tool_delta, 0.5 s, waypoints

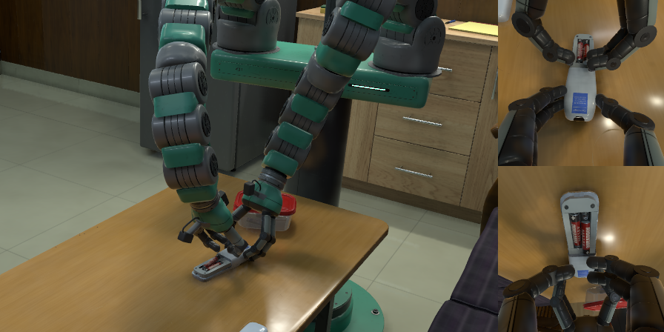R -5 649 1163, 30 88 36, -76 0 65, 15, tips 0 -17 129, 12 15 130, -12 15 130. L 24 665 1202, -38 81 -45, -77 0 64, 40, tips 0 28 145, 12 -28 146, -12 -30 146. Camera 688, 2 37 93, 100 -6 0

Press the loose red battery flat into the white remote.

R499492509500496500501t500500500i500501500m500500500 L499501501500500500485t500487496i500511498m500511497
